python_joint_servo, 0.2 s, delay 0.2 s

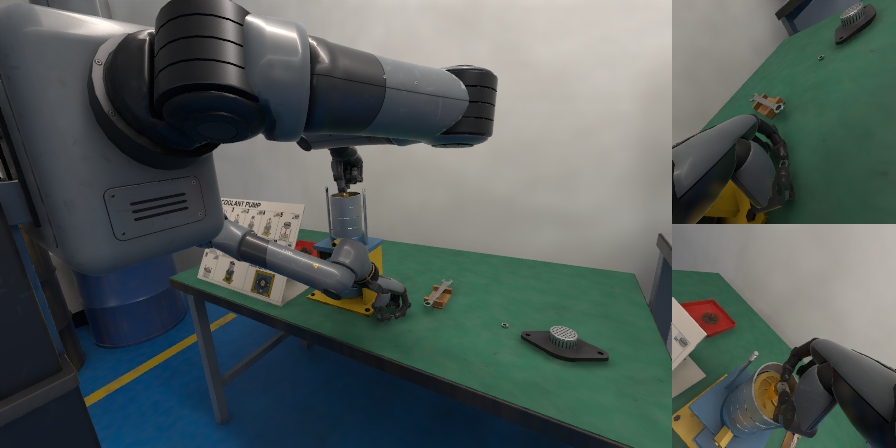R joints 71 46 -70 114 47 -76 70, 576 8 305, 0 -2 -100, 97 25 -1, 3, tips 17 33 107, 25 60 108, 6 44 66, -13 42 58. L joints 39 4 -76 66 3 -54 69, 522 -147 -1, 1 1 -100, -94 34 -1, 1, tips 17 -33 107, 25 -57 109, 6 -45 63, -14 -42 57. Torso joints 681. Base. Camera -94 -499 456, 74 61 -27, 62 -78 -8
right.servo_j([1.235, 0.807, -1.222, 1.983, 0.816, -1.323, 1.224])
right.gripper.move(0.003)
right.move_thumb(0.017, 0.033, 0.107)
right.move_index(0.025, 0.060, 0.108)
right.move_middle(0.006, 0.044, 0.066)
right.move_ring(-0.013, 0.042, 0.058)
left.servo_j([0.675, 0.071, -1.322, 1.150, 0.051, -0.948, 1.203])
left.gripper.move(0.001)
left.move_thumb(0.017, -0.033, 0.107)
left.move_index(0.025, -0.057, 0.109)
left.move_middle(0.006, -0.045, 0.063)
left.move_ring(-0.014, -0.042, 0.057)
torso.move(0.681)
base.move(0.000, 0.000, 0.000)

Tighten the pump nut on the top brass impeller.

right.servo_j([1.257, 0.890, -1.161, 1.851, 1.410, -0.948, 0.130])
right.move_middle(0.006, 0.044, 0.065)
right.move_ring(-0.013, 0.042, 0.059)
left.servo_j([0.675, 0.067, -1.324, 1.137, 0.052, -0.940, 1.204])
left.gripper.move(0.000)
left.move_thumb(0.019, -0.040, 0.105)
left.move_index(0.025, -0.050, 0.105)
left.move_ring(-0.013, -0.042, 0.057)
torso.move(0.682)
